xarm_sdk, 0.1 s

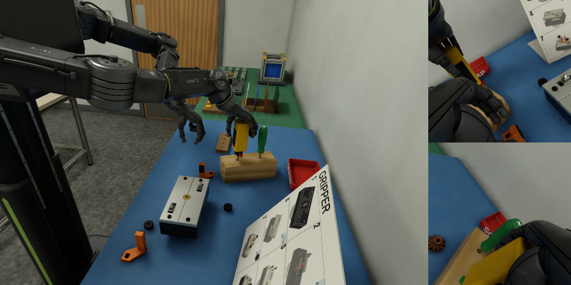R 623 137 176, 2 -1 -100, 96 29 1, 58, tips 12 4 105, 18 74 106, 3 75 106, -11 75 102, -23 77 91. L 466 88 158, 0 -26 -97, -100 -1 0, 28, tips 13 -19 105, 20 -59 105, 5 -59 106, -8 -34 56, -18 -33 50. Base. Camera 646 -591 570, -13 85 -51, 99 16 3
right.set_servo_cartesian([622.9, 137.0, 176.2, 179.3, 0.7, 106.8])
right.set_gripper_position(614)
right.move_thumb(12.3, 3.8, 104.6)
right.move_index(17.9, 74.4, 105.8)
right.move_middle(3.3, 74.8, 105.6)
right.move_ring(-11.1, 75.2, 101.7)
right.move_little(-23.3, 76.7, 91.1)
left.set_servo_cartesian([465.6, 88.4, 157.8, 179.8, -15.0, -89.4])
left.set_gripper_position(291)
left.move_thumb(12.8, -19.2, 104.8)
left.move_index(19.6, -59.3, 105.4)
left.move_middle(5.3, -59.4, 105.6)
left.move_ring(-8.4, -33.9, 55.6)
left.move_little(-17.9, -33.1, 50.3)
base.move(0.0, 0.0, 0.0)

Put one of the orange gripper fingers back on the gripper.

right.set_servo_cartesian([623.0, 136.8, 185.2, 179.3, 0.7, 106.8])
right.set_gripper_position(617)
right.move_thumb(12.4, 3.9, 104.6)
right.move_index(17.9, 74.6, 105.8)
right.move_middle(3.3, 74.6, 105.5)
right.move_ring(-11.0, 75.0, 101.7)
right.move_little(-23.0, 76.0, 91.2)
left.set_servo_cartesian([464.1, 77.7, 156.5, 180.1, -14.6, -92.7])
left.set_gripper_position(295)
left.move_thumb(13.0, -18.9, 104.8)
left.move_index(19.6, -59.5, 105.4)
left.move_middle(5.3, -59.6, 105.7)
left.move_ring(-8.4, -33.9, 54.9)
left.move_little(-17.7, -33.2, 50.4)
base.move(-0.1, 0.0, 0.0)
